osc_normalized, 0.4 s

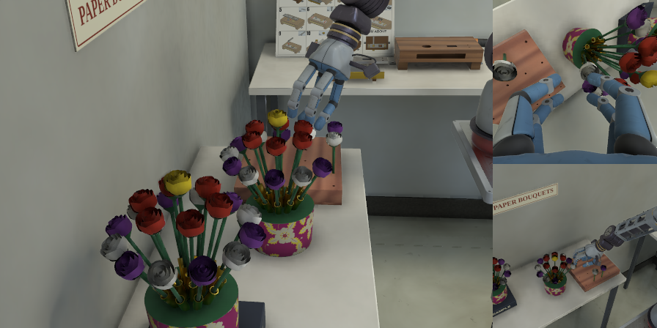R 737 202 158, 40 40 -82, 29 80 53, 39, tips 18 -28 147, 18 27 146, -18 27 146, -18 -27 146. Camera 705 1178 575, 14 -87 -47, -99 -13 -5

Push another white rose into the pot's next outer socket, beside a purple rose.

[0.019, 0.032, -0.051, 0.000, 0.000, 0.000, 0.35, 0.000, 0.000, 0.000, 0.000, 0.000, 0.000, 0.000, 0.000, 0.000, 0.000, 0.000, 0.000]
